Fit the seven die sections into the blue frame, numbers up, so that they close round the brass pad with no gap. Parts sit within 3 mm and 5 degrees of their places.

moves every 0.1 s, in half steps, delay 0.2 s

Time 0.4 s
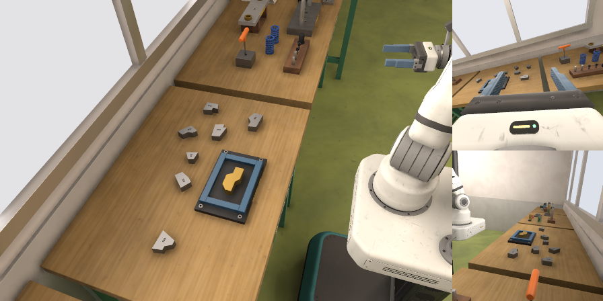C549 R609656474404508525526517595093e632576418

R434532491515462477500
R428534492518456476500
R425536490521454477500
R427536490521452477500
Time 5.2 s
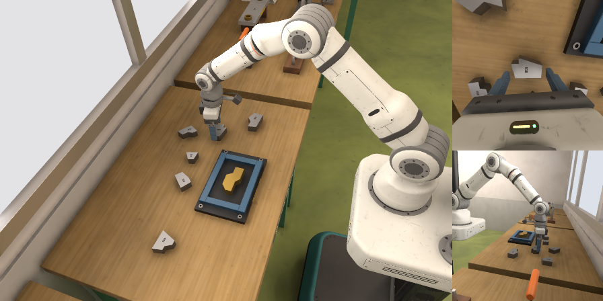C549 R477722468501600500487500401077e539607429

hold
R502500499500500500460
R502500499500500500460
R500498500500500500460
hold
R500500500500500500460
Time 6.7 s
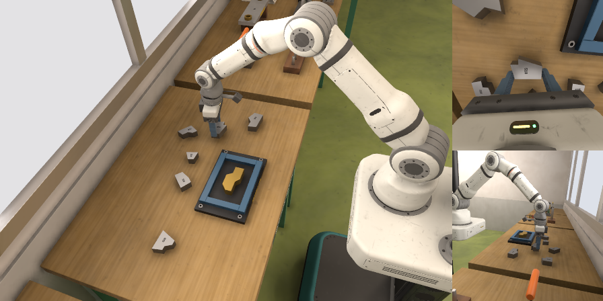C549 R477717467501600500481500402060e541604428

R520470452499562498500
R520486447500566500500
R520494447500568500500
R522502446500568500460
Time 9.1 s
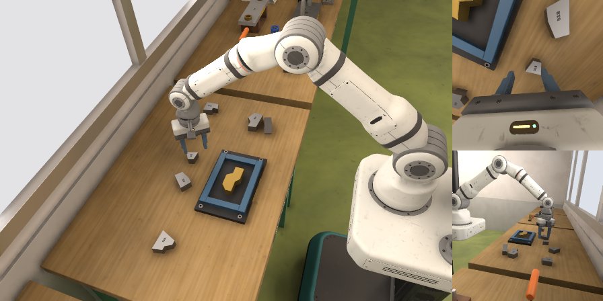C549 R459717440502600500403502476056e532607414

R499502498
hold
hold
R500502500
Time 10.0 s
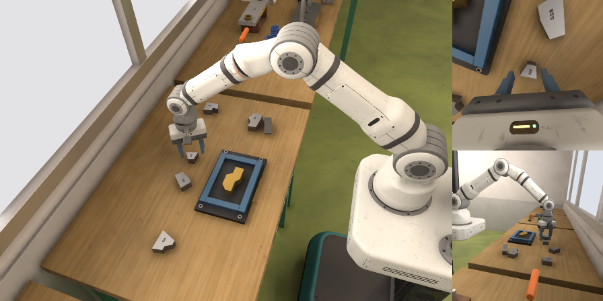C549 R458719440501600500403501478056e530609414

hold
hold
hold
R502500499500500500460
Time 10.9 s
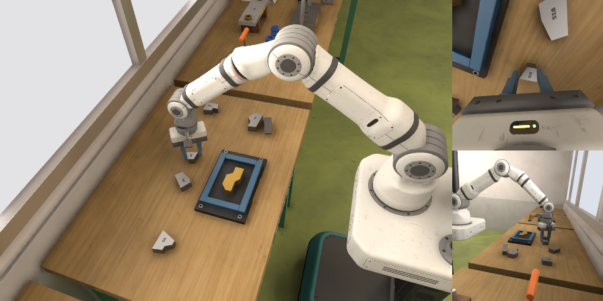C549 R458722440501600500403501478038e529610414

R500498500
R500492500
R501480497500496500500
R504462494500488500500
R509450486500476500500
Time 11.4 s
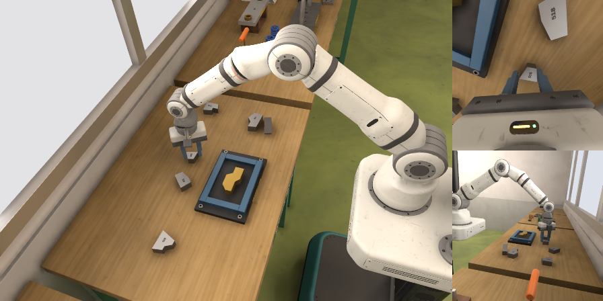C549 R458721440501600500403501477038e530610414

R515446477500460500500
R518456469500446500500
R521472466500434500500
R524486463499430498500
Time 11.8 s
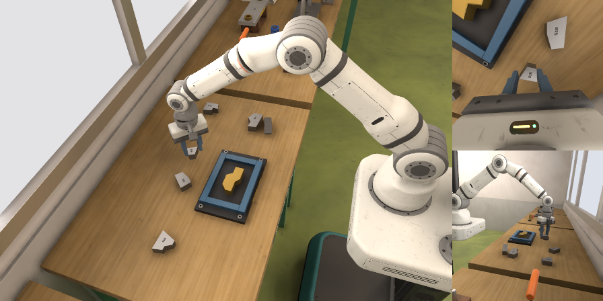C549 R461710435501600500413501451038e535602411

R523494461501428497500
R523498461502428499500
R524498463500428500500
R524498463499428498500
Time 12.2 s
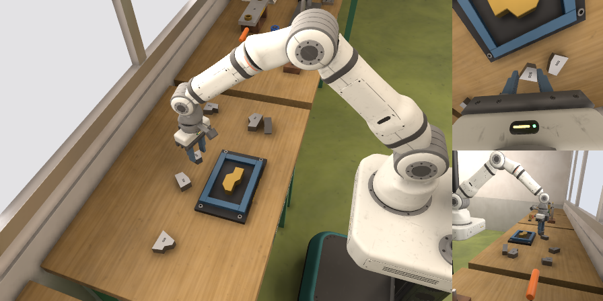C549 R465709427501600501450501414038e538597406

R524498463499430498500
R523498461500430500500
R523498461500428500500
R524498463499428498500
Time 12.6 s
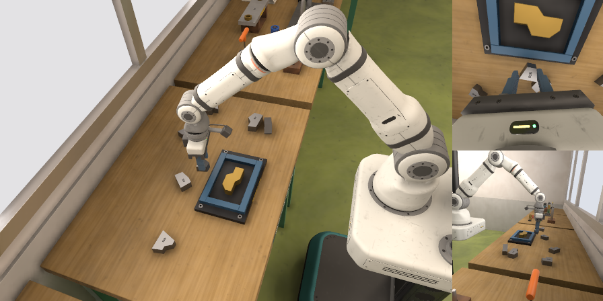C549 R470709419501600501500501400038e541593402

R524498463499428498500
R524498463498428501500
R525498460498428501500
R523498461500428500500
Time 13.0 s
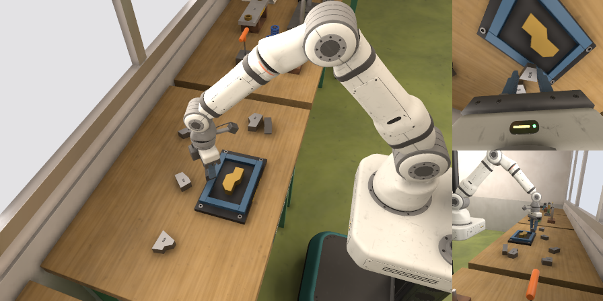C549 R475709412501600501545500411038e544591399

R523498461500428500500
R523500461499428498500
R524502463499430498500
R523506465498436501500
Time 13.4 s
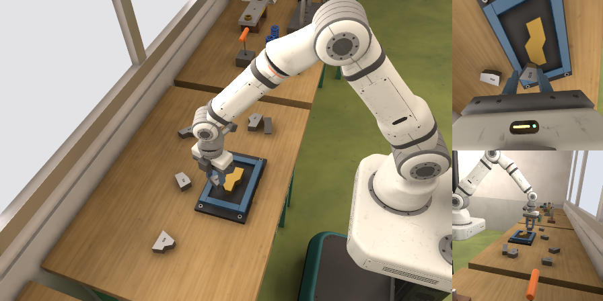C549 R480709402501600501588499452038e547587394

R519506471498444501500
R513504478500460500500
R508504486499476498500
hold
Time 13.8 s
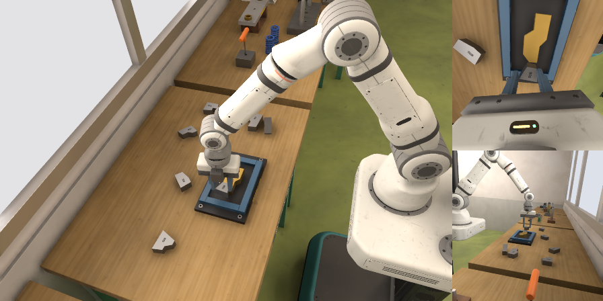C549 R484710396501600500599499488038e549586392

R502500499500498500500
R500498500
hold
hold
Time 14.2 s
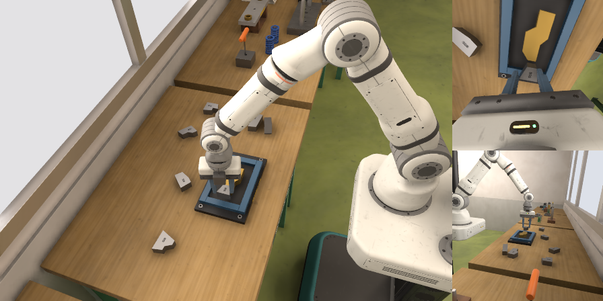C549 R485711395501600500600499495038e549586391

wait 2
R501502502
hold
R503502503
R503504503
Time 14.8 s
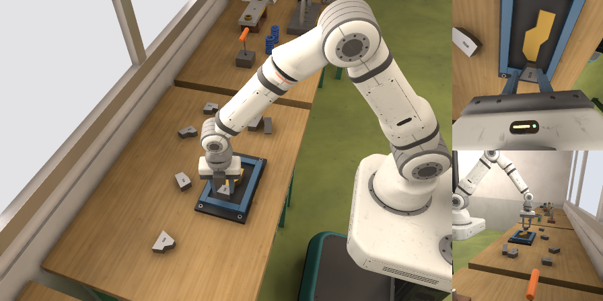C549 R485711395501600500600499495038e549586391

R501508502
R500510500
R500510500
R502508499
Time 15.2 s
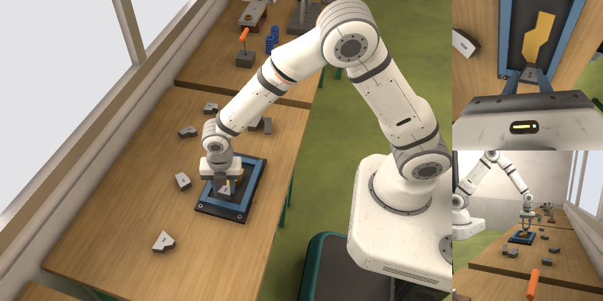C549 R485712396501600500600499495038e548587391

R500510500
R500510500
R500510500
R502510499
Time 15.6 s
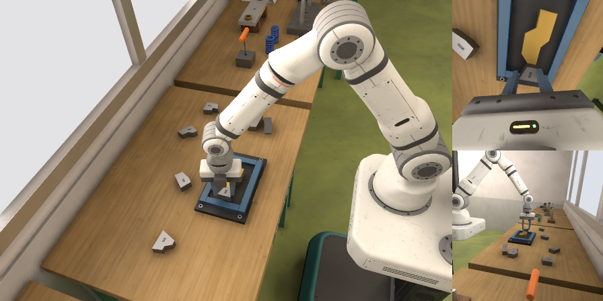C549 R485715396501600500600499495038e546588391

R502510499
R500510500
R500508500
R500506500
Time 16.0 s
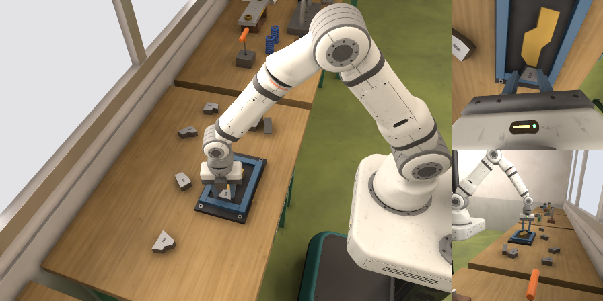C549 R485718396501600500600499495038e545589391

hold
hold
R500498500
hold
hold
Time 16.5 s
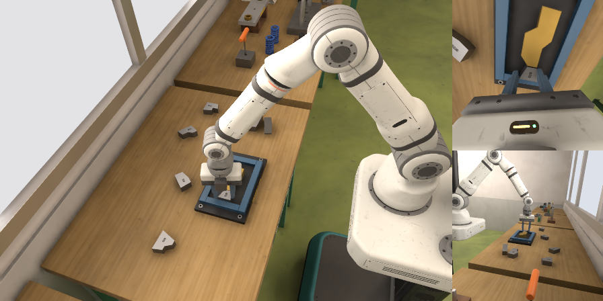C549 R485718396501600500600499495038e545589391

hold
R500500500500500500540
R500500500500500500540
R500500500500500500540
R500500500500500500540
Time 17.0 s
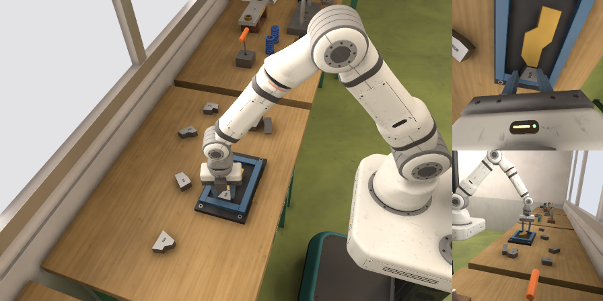C549 R485718396501600500600499495038e545589391

R500500500500500500535
hold
hold
hold
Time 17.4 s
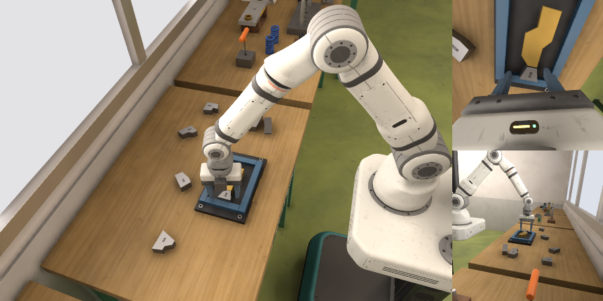C549 R485718396501600500600499495071e544589391

hold
hold
R502498499
R503496501
R503488503500504500500
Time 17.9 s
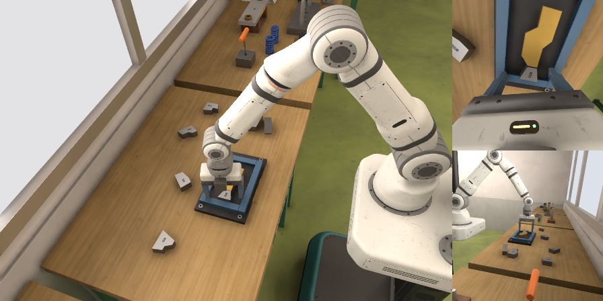C549 R485718396501600500600499495088e545589391

R504476509500514500500
R506472515500528500500
R508480525500544500500
R511492534500558500500
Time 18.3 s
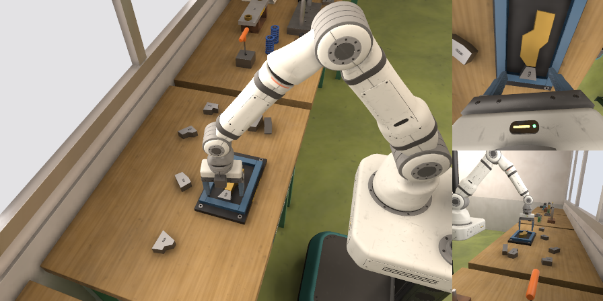C549 R485715397501600500599499488088e546588392

R513496540500566500500
R515498539498570501500
R515500539498570501500
R514500542500570500500
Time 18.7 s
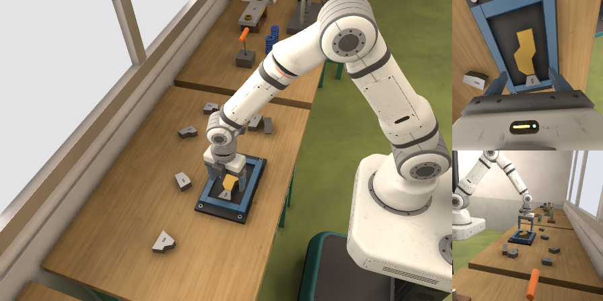C549 R488713405501600499581499441088e550586396

R514500542500570500500
R515500539499570498500
R515500539499570498500
R513498540500570500500
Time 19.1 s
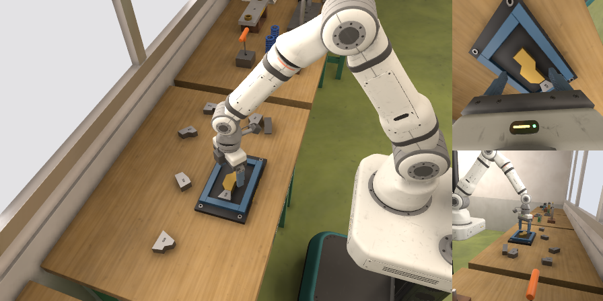C549 R491713413500600499547499412088e551585399

R513498540500570500500
R514500542500570500500
R514500542500570500500
R516500541500570500500
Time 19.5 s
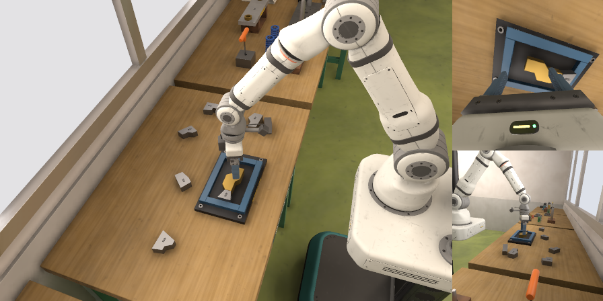C549 R494713421500600498497498400088e553585403

R515498539499572498500
R515500539499572498500
R513500540500570500500
R514500542500570500500
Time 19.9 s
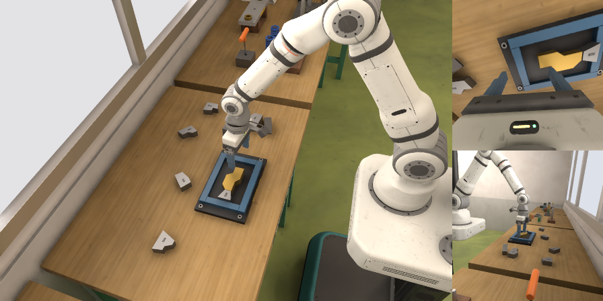C549 R498713431500600498441499419088e555585409

R516498541500570500500
R516500541500570500500
R513500540500570500500
R513500540499570498500
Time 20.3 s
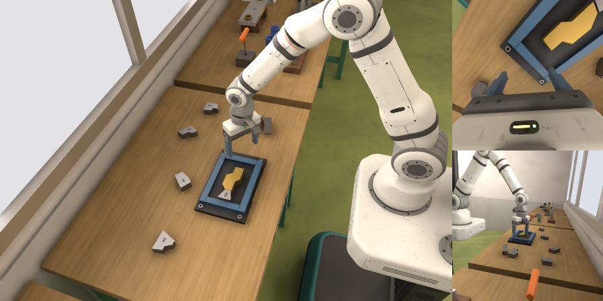C549 R501713438499600498412499453088e556585412

R514500542499570498500
R516500541500570500500
R516500541500570500500
R515500539500570500500
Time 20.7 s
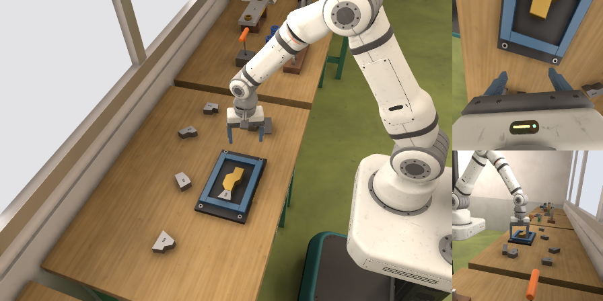C549 R504713448499600499401500510088e558586417

R513500540500570500500
R513498540500572500500
R514498542499572498500
R516500541499570498500
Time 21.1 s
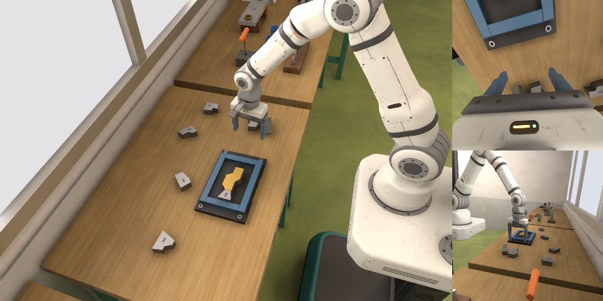C549 R507713456499600499415500553088e559586420

R516500541499570498500
R515500539502570499500
R513500540502570499500
R515502539500570500500
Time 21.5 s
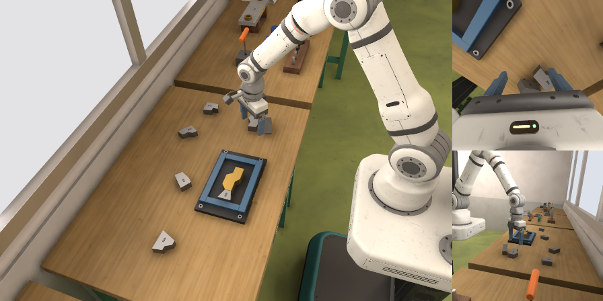C549 R510713465500600499459501591088e560587425

R516504541499570498500
R513508538499566498500
R510516532500556500500
R509522524502542499500
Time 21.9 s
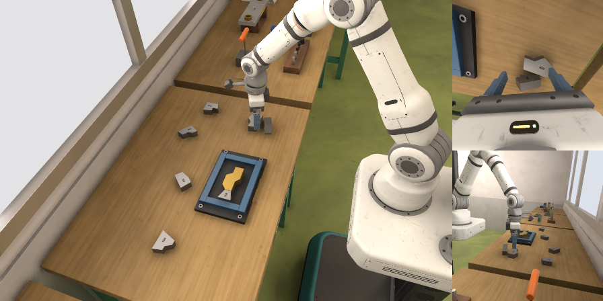C549 R513714473501600499503501600088e561589429

R506516515502526499500
R502508506500512500500
R501504502500504500500
hold
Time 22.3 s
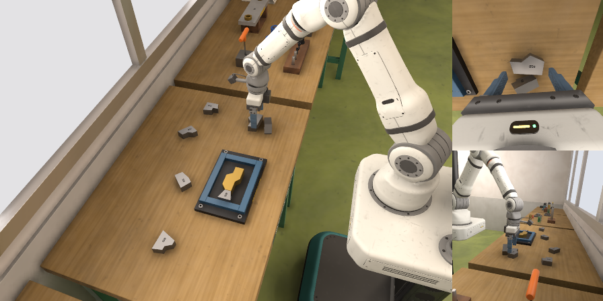C549 R515717477501600499531500595088e560592433

hold
hold
R502502499
R500506500
R500514500
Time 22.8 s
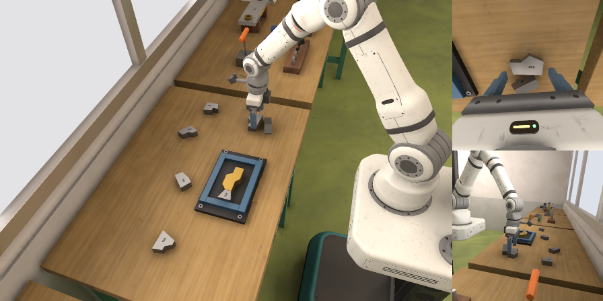C549 R515718477501600499531500595088e560592433

R499518498
R499516498
R500510500
hold
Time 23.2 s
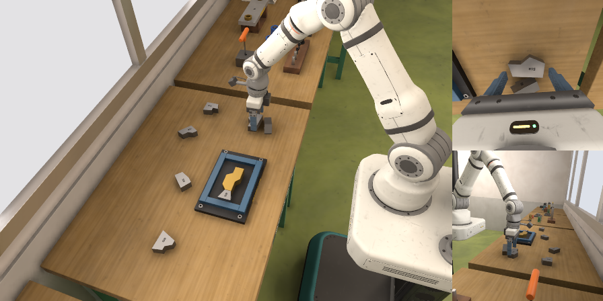C549 R515721477501600499531500595088e559593434

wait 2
R500500500500500500460
R500500500500500500460
R500498500500500500460
R500498500500500500460
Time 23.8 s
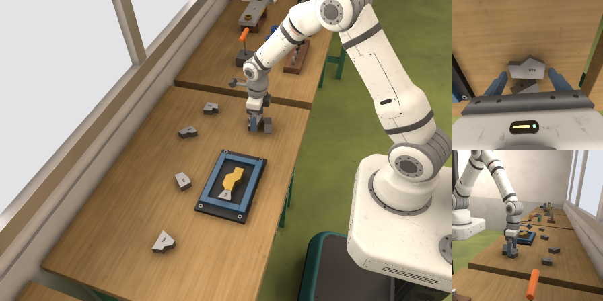C549 R515722477501600499531500595088e558594434

R500500500500500500460
R500500500500500500490
R500498500500500500490
R500492500500500500490
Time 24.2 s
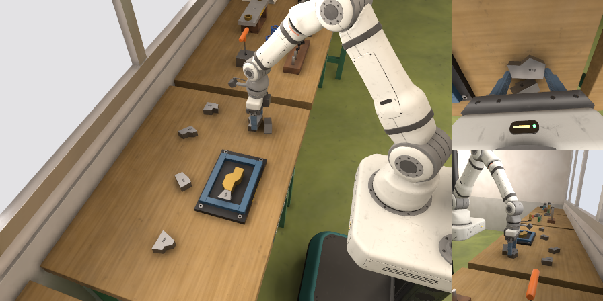C549 R515722477501600499531500595071e558594434

R499480496500496500500
R497462493501490502500
R493450481501478502500
R486444469500462500500
R477454457500446500500
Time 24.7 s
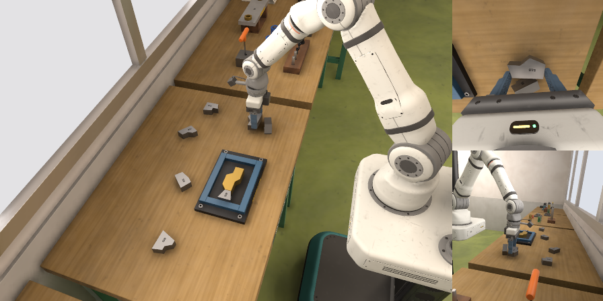C549 R514717476501600499526500597071e561590431

R474470450500438500500
R473484448500434500500
R473492446500432500500
R473496446500432500500
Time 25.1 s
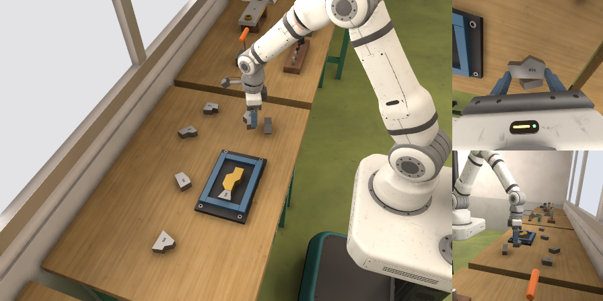C549 R510710468501600500492500600071e561587425

R474496446500432500500
R473496446500432500500
R473496446500432500500
R473498446500432500500
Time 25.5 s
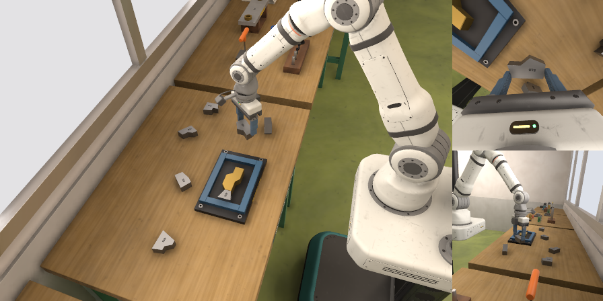C549 R504709457501600500444501583071e559586420

R474498446500432500500
R474496446500432500500
R473496446500432500500
R473496446499432498500
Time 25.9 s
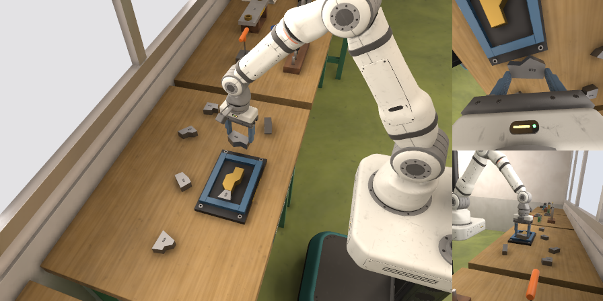C549 R497709444501600501408501540071e555585413

R473496446497432499500
R473496446498432501500
R474496446498432501500
R474496446500432500500
